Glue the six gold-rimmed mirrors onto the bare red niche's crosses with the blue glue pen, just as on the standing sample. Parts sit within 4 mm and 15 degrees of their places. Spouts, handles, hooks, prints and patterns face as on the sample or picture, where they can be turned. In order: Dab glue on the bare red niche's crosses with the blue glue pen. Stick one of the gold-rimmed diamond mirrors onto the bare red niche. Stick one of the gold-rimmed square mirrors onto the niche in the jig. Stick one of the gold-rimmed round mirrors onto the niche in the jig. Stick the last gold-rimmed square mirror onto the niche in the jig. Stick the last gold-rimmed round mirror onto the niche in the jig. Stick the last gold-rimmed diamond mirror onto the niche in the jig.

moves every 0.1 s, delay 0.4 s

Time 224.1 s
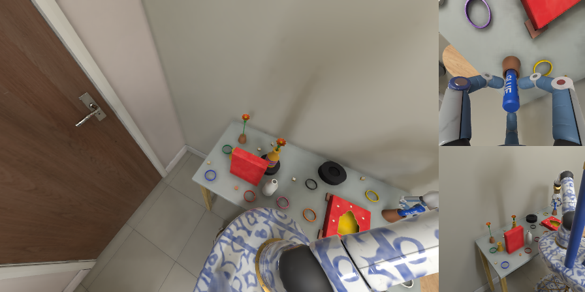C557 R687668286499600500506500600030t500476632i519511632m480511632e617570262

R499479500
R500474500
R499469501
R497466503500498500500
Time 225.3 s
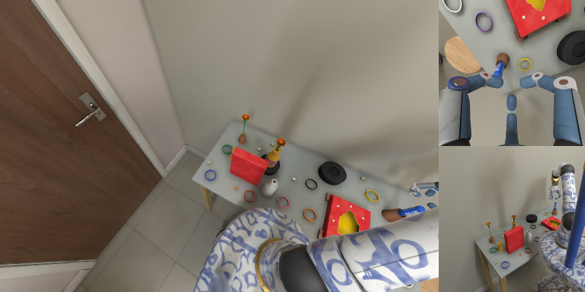C557 R674644296500600500483500599032t500476632i520512632m480512632e605555262

R464503527500483501500
R464503527500483500500
R464504527500482500500
R464504528500482501500
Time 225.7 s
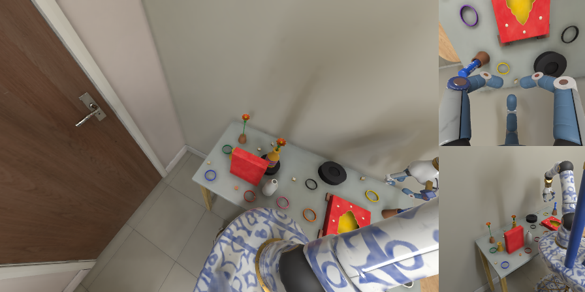C557 R657645308500600500457500590032t500476632i520512632m480512632e597549265

R464504528500483501500
R464504527500482500500
R464504527500482500500
R464504527500482501500
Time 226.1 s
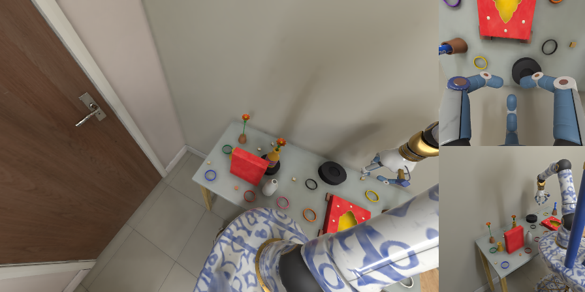C557 R643647318500600500437500577032t500476632i520512632m480512632e591546268

R464504527500483501500
R464503527500483500500
R464503527500482500500
R464503527501482501500
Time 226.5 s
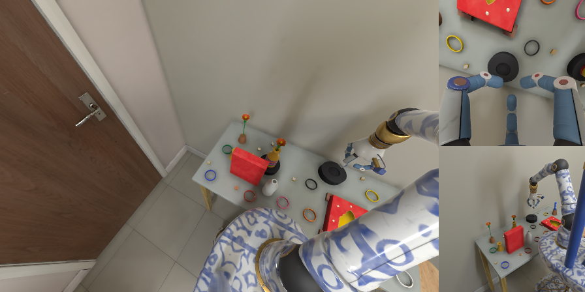C557 R627649330500600499418500557032t500476632i520512632m480512632e587546272

R467502525501484501500
R471501522500486500500
R478500517500489500500
R487499510500493500500
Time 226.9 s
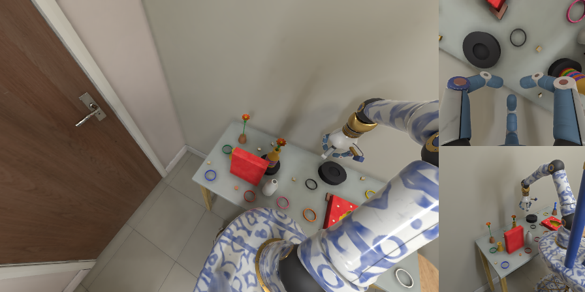C557 R611650342499600500406500533032t500476632i520512632m480512632e584546277

R494500504
hold
hold
hold
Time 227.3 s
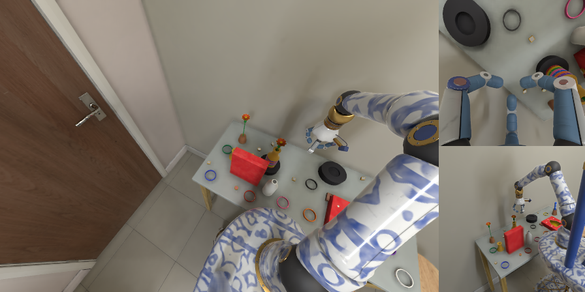C557 R601650349500600499401500516031t500476632i520512632m480512632e582548281

R496504504
R492510510500499500500
R486517518500498500500
R481521524501498500500
R476525528501498500500
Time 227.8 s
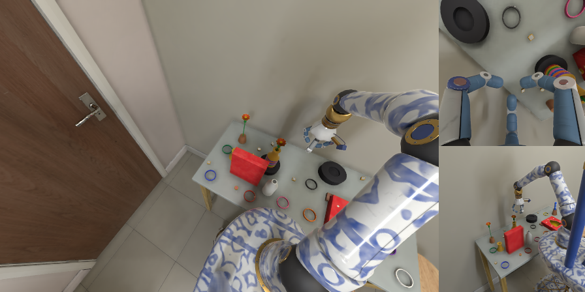C557 R600651350499600499401500516031t500476632i520512632m480512632e582548282

R475526530500497500500
R475527531500497500500
R474528530501497500500
R476529528501497500500
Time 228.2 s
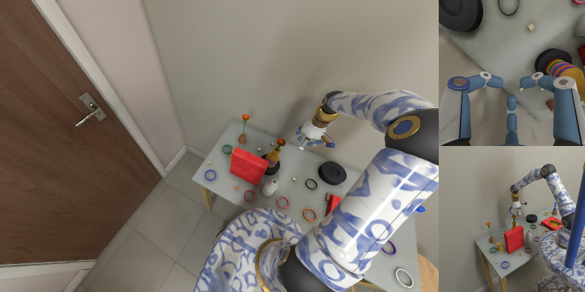C557 R593659359499600499401499513031t500476632i520512632m480512632e581555292

R478531527
R483531521501499500500
R488529514501498500500
R494522507
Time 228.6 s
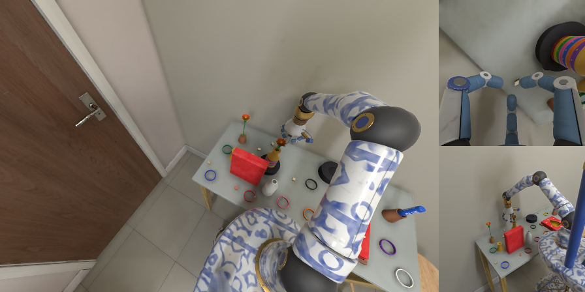C557 R582671372499600499400499509032t500476632i520512632m480512632e578567305

R498514502
R499507500
hold
hold
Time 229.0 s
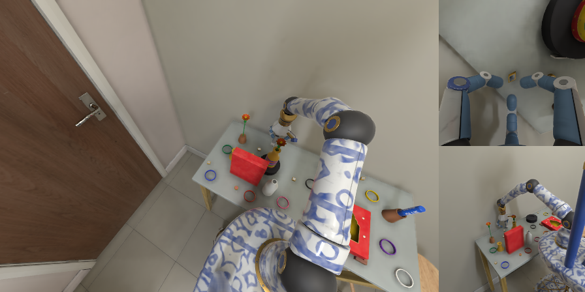C557 R575685380499600499400499506032t500476632i520512632m480512632e575578312

hold
hold
R501506500500501500500
R501512500500502500500
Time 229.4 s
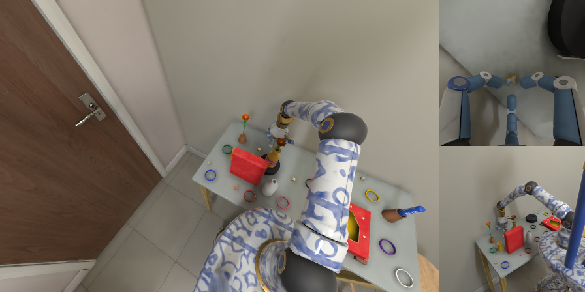C557 R575687380499600499400499506032t500476632i520512632m480512632e575579313

R501513500
R500510500
R500506500
R500503500
R500501500
